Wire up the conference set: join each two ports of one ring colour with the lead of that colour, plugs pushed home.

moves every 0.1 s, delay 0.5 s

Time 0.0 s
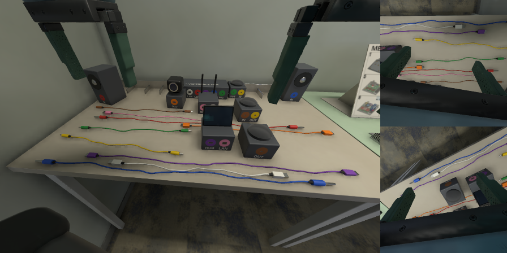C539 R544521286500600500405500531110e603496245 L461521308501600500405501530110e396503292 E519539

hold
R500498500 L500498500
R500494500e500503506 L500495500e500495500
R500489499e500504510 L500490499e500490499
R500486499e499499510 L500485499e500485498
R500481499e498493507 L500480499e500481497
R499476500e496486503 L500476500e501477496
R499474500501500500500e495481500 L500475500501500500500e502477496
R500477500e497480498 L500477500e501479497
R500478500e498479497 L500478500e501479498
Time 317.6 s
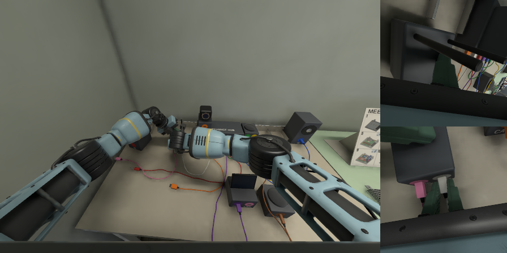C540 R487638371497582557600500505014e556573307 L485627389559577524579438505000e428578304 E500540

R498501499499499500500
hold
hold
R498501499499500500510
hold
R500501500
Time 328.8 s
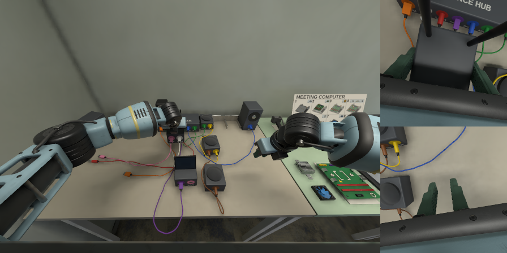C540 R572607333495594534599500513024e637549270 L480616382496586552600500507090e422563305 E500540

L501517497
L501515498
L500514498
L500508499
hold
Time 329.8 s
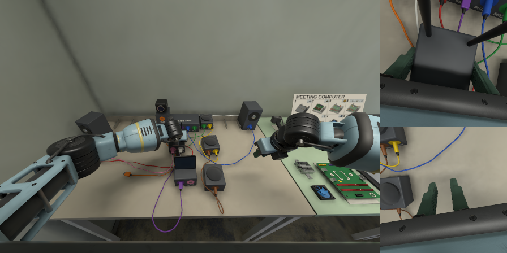C540 R572607333495594534599500513024e637549270 L480634379496585553600500507090e423573303 E500540

hold
L500497500
L500487500
L500473500
L500462501
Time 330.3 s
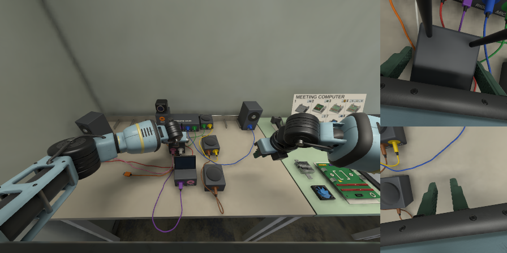C540 R572607333495594534599500513024e637549270 L480636378496585552600500507110e423573303 E500540

L501458501
L500456501
L499456500499499500500e496475504
L495457499500498500500
L489463498500496500500
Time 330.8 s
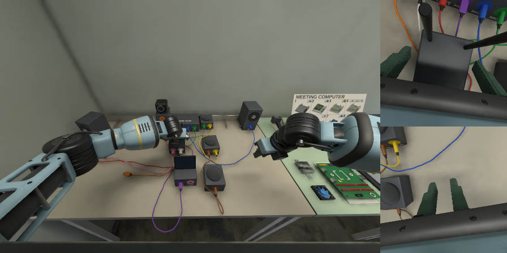C540 R572607333495594534599500513024e637549270 L480623378497585552600500507110e421569304 E500540

L472481496500490500500
L456501493501484500500
L447512491501482501500
L446514490501482501500
L447513490501482500500
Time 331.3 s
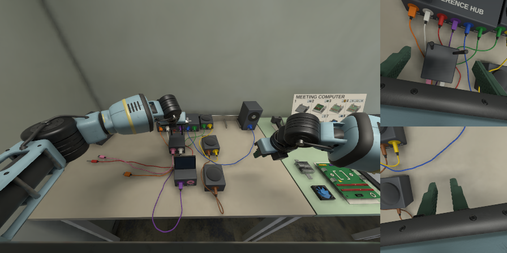C540 R572607333495594534599500513024e637549270 L477602377494585552599500511110e418557305 E500540

L448514490500481500500e474503487
L448514490500481501500
L448514490501482501500
L447514489501482501500
L448513489500482501500
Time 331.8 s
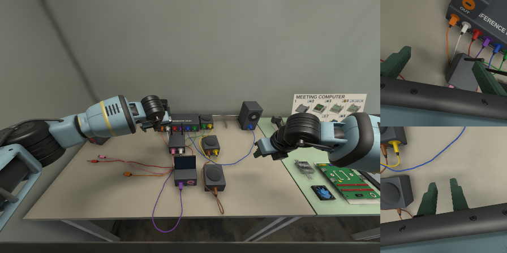C540 R572607333495594534599500513024e637549270 L452607372479584549592500540110e402559299 E500540

L448513489500481501500
L448514489501481501500
L448514489501482501500e484502486
L448513489500482501500e486500487
L449513489500482501500
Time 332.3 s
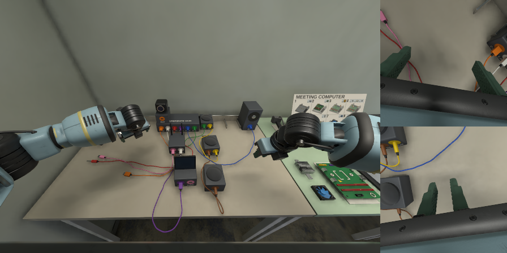C540 R572607333495594534599500513024e637549270 L421615366461584538570500571110e390562291 E500540

L449515488500482501500
L450516488500482501500
L455518489500484501460
L471521493500489501460
L486522497500495501460
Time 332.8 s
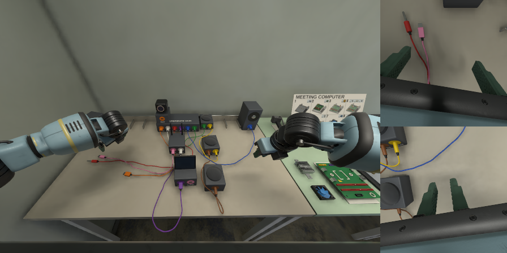C540 R572607333495594534599500513024e637549270 L393623359449583523541500591110e382564283 E500540

L496514499500499500460
L500504500501500500465
hold
L500500500
hold
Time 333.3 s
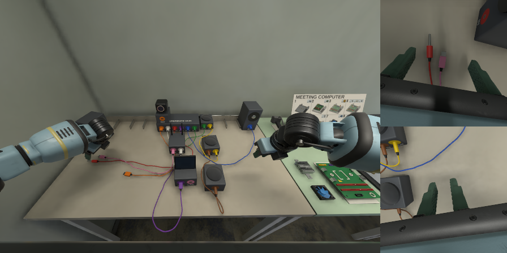C540 R572607333495594534599500513024e637549270 L377633355444582512522501598072e380568280 E500540

hold
hold
hold
hold
hold
hold
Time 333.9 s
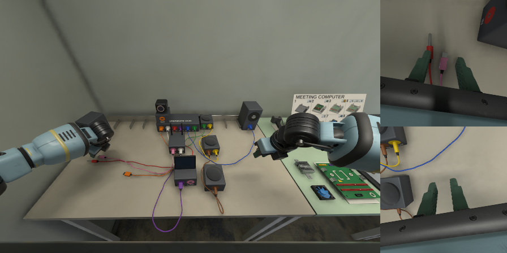C540 R572607333495594534599500513024e637549270 L377633355444582513522500598045e379568279 E500540

L502509502500499500482
L505519503500497500500
L506523502
L505520502500498500500
L502516500
L501513500
L500507500
L500503500
hold
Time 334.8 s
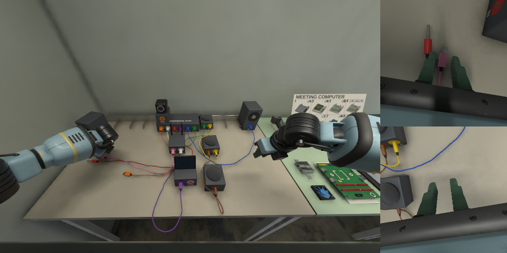C540 R572607333495594534599500513024e637549270 L379643356443582511518500598027e384573282 E500540

L500501500500500500473
hold
hold
hold
hold
hold
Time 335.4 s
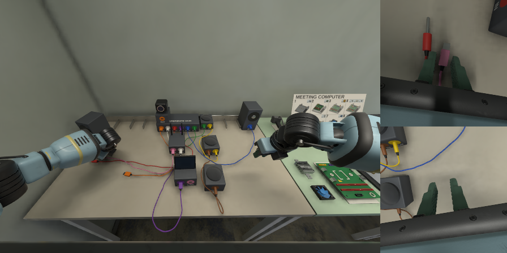C540 R572607333495594534599500513024e637549270 L379645356443582511518500598026e385574283 E500540

R487500500498500500540 L500489500
R473500501496501500540 L501476499500501500500
R460499501495501499540 L503468495500504500500e485481493
R452500501494501499540 L509468487500507500500
R449500501494501499540 L517471475500511500500
R449500501494502499533e459497539 L523473466500515500500
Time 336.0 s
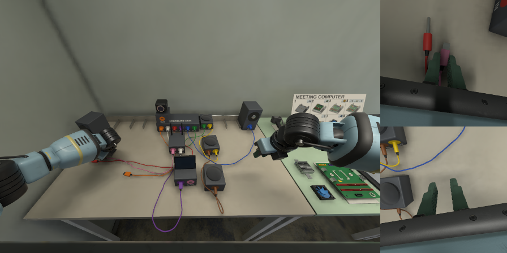C540 R570608333495594533599500513034e636549272 L379644356443582511518500598014e384574283 E500540

R449499500493502500500e456496536 L526475461499517500500
R449499501493501500500e455498532 L528477461499518500500
R449500501493501500500 L532480463499518500500
R449500501494502499500 L536483465500518499500
R449500501494502500500 L542488469500517499500
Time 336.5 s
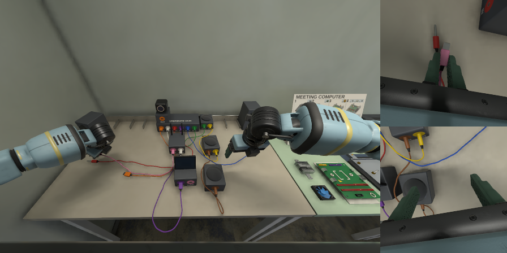C540 R546607333498597523599500510106e618549292 L386628346446581520534499594014e374565273 E500540

R449500501493501500500 L548495473500516500500
R449500501493501500500 L552501480499515500500e512506518
R452501501494501500500 L554506485499514500500e518509526
R464507501496501500500 L554508487500514499500e523512528
R479514500 L555510486500513499500
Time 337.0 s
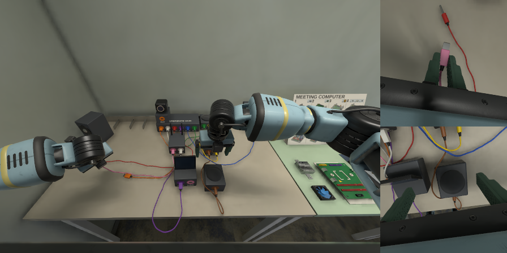C540 R515607333499600509600500507110e592549306 L407617325457582538565500576014e367561264 E500540

R491509500499500500500 L555508488500513500500
L556509487500513500500e537511533
L555509487500513499500e541498537
L555508487500513499500e546488538
L555509486499513499500e552485537
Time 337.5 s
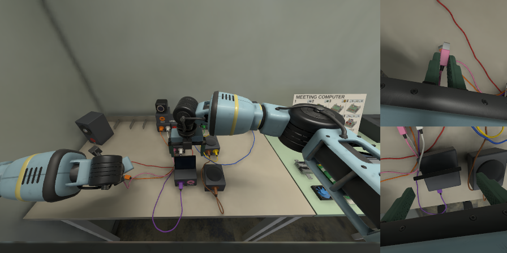C540 R497610333500600500600500506110e570552310 L433620318467582547581500558014e377567277 E500540

L555508486499513500500e558481533
L554510486499513500500e558487527
L555508487500513499500e554498517
L555509486500513499500e551509510
L553508487500513500500e548511506
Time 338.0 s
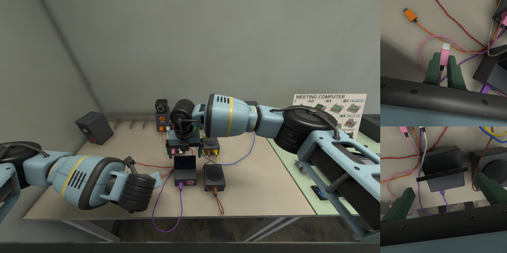C540 R496610333500600500600500506110e569552310 L466626311480582554594500535013e400566297 E500540

L544511492500511500500e537511502
L533514500500508499500e525509500
L519516508500505499500
L507517510
L501510508
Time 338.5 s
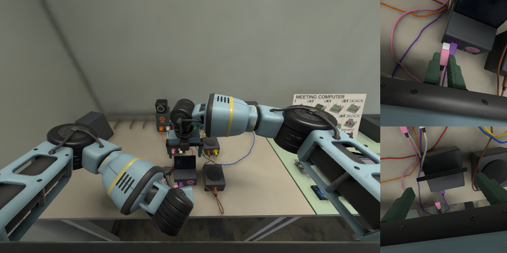C540 R496611333500600500600500506110e569552310 L494631305493582557599501511014e430566306 E500540

L500503503
hold
hold
R500510500 L499501502
R500520500 L498502505500499500500
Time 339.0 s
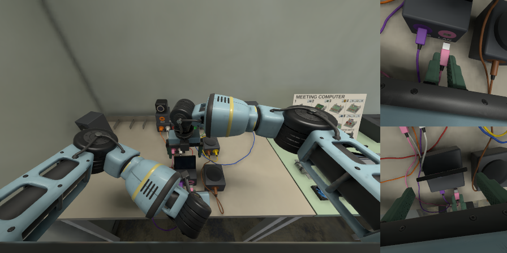C540 R496610333500600500600500506110e569552310 L501638309497582557600500505014e436569306 E500540

R499527500
R499529500
R500531499
R500530500
R499526500
R499520500
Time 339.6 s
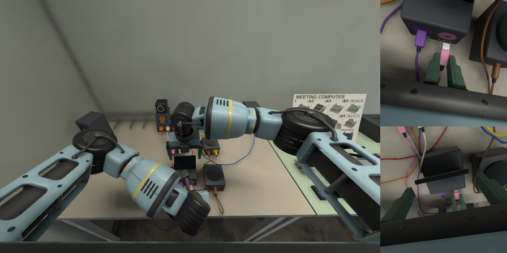C540 R496616333500600500600500506110e569556310 L501638310496582557600500506014e436570306 E500540

R500511500
R500504500
hold
R500500499500499500460
R500500500500499500460
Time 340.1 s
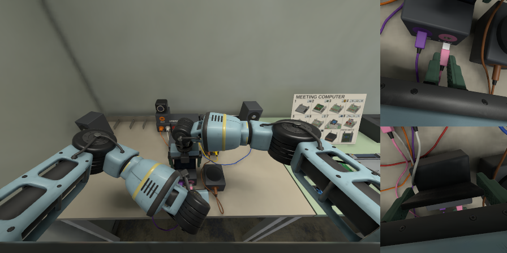C540 R495631333500600500600500506110e567564309 L501638310496582557600500506014e436569306 E500540

R501500500500500500460
R500500500500500500460
R500500500500500500460
R500500500500500500460
hold
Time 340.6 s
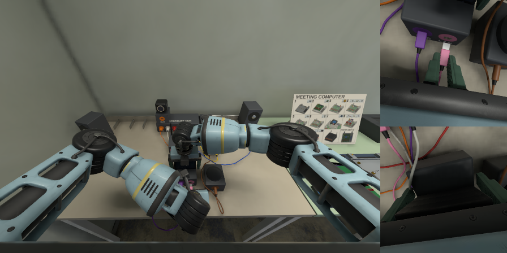C540 R495633333500600500600500507103e567564309 L501638310496582557600500506014e436569306 E500540

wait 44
R500502500
R500503500
R500504500
hold
hold
hold
hold
hold
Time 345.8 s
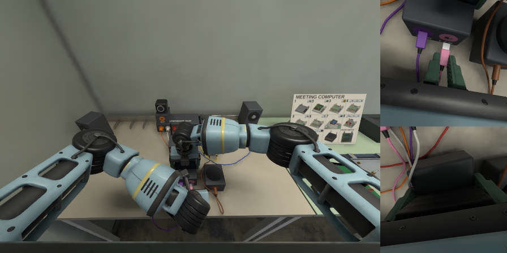C540 R495633333500600500600500507102e567564309 L501638310496582557600500506014e436569306 E500540

hold
hold
hold
hold
hold
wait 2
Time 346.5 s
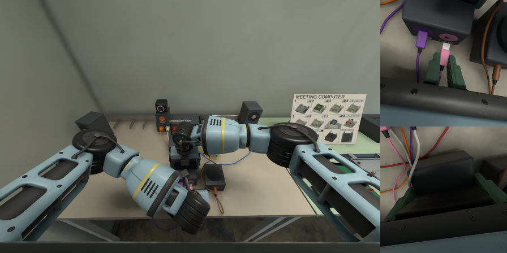C540 R495633333500600500600500507102e567564309 L501638310496582557600500506014e436570306 E500540

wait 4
L501500503
L501500504500499500500
L501500503
hold
hold
hold
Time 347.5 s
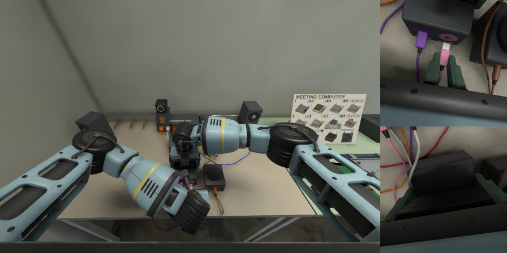C540 R495633333500600500600500507102e567564309 L501638310496582557600500506014e436569306 E500540

hold
hold
hold
hold
hold
hold
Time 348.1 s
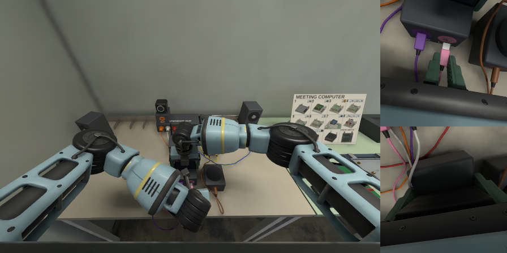C540 R495633333500600500600500507102e567564309 L501638311496582557600500507013e436570306 E500540

hold
hold
hold
hold
hold
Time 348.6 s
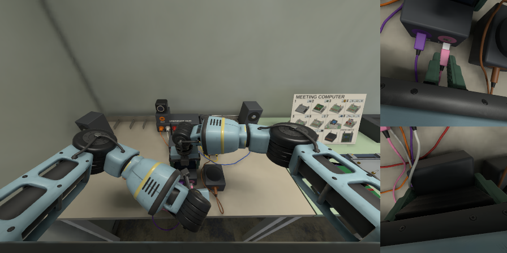C540 R495633333500600500600500507102e567564309 L501638311496582557600500507013e436570306 E500540

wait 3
L500500506
L499500511
R500504497 L499500512
R499504495499500500500 L499500511501500500500
R499505493498500500500 L498500512502499500500
R498505490497500500500 L498500514503498500500
R498506489 L497500515
R498506487496501500500 L497500515503498501500
R498506487
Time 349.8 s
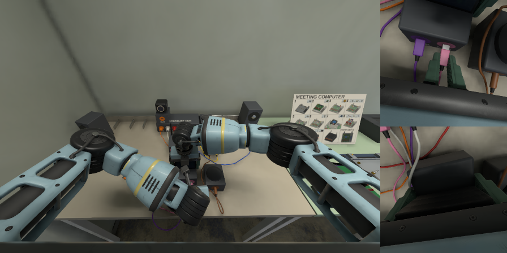C540 R495633333500600501600500507102e567564309 L501638314496582557600500507013e435569306 E500540

L497500515504499500500
hold
hold
R498506487495501500500
hold
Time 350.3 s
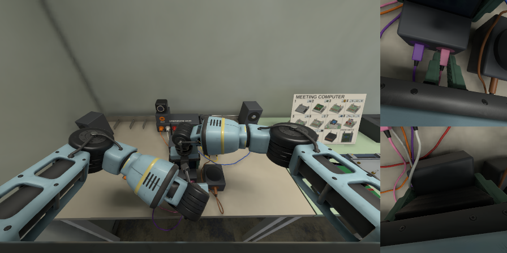C540 R495633334500600501600500508102e567564309 L501638316495582557600500508014e434569306 E500540

hold
hold
hold
hold
hold
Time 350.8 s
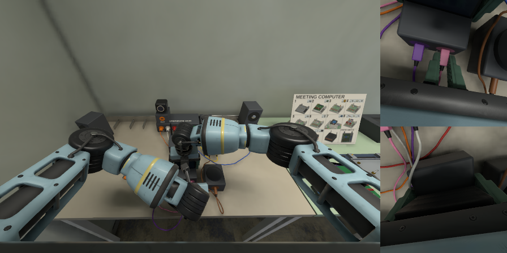C540 R495633334500600501600500508102e567564309 L501638316495582557600500508014e434569306 E500540

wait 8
R500505491497501500500 L499500508502499501500
R501504495498502500500 L500500503501500500500
R502503498 L500500500e502497500
R502503501499502500500 L501500497500500500500
R502503501500501500500 L501500497
hold
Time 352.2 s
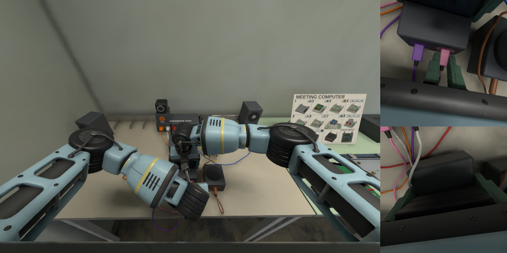C540 R495633333500600501600500508102e567564309 L501638316495582557600500508014e434569306 E500540

L501500497
hold
hold
hold
hold
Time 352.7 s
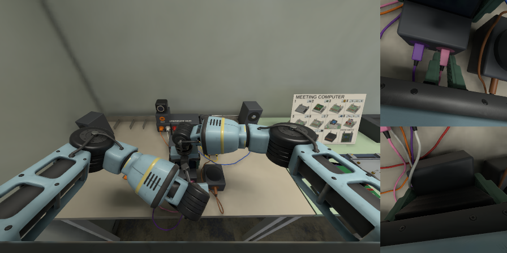C540 R495633334500600500600500506102e567564309 L501638316495582557600500508014e435568306 E500540

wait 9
R501503502500500500510
hold
hold
hold
hold
hold
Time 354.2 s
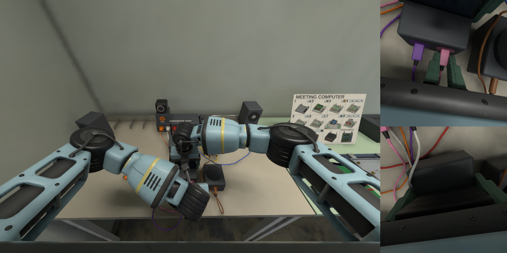C540 R495633334500600500600500506102e567564309 L501638316495582557600500508014e435568306 E500540

hold
hold
L500500499500501500510
hold
L500500500500500500500
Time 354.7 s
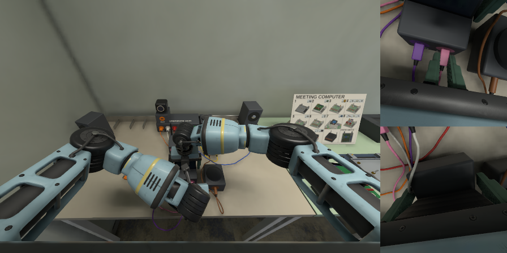C540 R496634334500600500600500506110e567565309 L501638315495582557600500508014e435568306 E500540

hold
R500493500 L500495497
R500481500 L500486490
R500470500 L495477488499501500540
R500463500 L486474490499503500540
R500459500 L474475496499505500540
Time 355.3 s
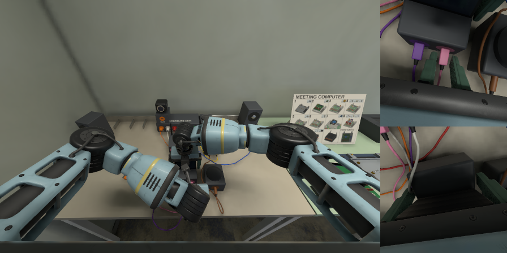C540 R496634334500600500600500506110e567565309 L501638315495582557600500508024e435568306 E500540

R501458499501499500500 L462479503497506500540e452474497
R505464495503496500460 L455480509497507500540e441471491
R510475490505490501460 L453481510497508501539e437472483
R514485485507486501460 L454481510497508501500e437474476
R516490483508485501460 L455480512497508501500e439474469
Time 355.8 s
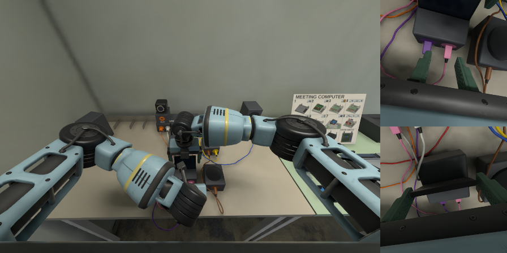C540 R495618334500600501600500506110e569556310 L495627311498583556600500503056e428562307 E500540

R516494483508485502464 L456480516496508501500e444476465
R515493484508484503500e528492494 L459479523496508501500e452478463
R515494483507484503500 L466480530496507501500e465482468
R515492483507485503500 L473479537497507501500e479483477
R513494485506487503500 L480481542497506502500
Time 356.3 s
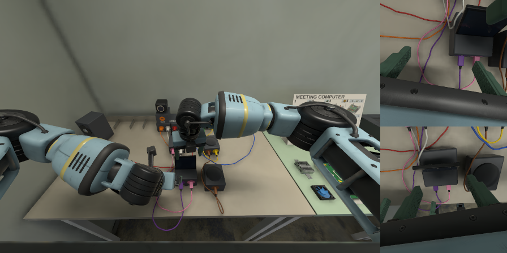C540 R501605328497599511597500525066e579549309 L471616315505586550599500489110e395547296 E500540

R510496488505490503500 L485483546496505502500
R506496493503493502500 L489482547496505502500
R502499497 L489483547497505502500
R500500499 L489483547497505501500e514491511
R500500500500500500500 L489483546497505501500e516493513
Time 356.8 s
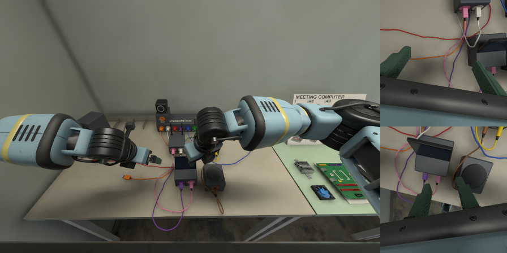C540 R510601319486596523585500552044e594546305 L453604333511590542597500475110e379537281 E500540

L489482546497505502500
R500501500 L489484546497505502500
L490483547497505502500
L489484546497505502500
L489485542497504502500
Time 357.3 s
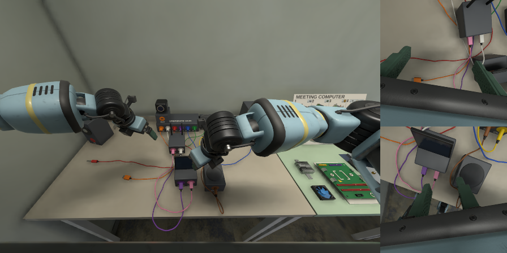C540 R511600317483595525583500556044e597545304 L447594359513593535594500466110e385533286 E500540

L490488537498503502500
L492490533498503502500
L492490529498503501500
L493492524499502501500
L494494519499501501500
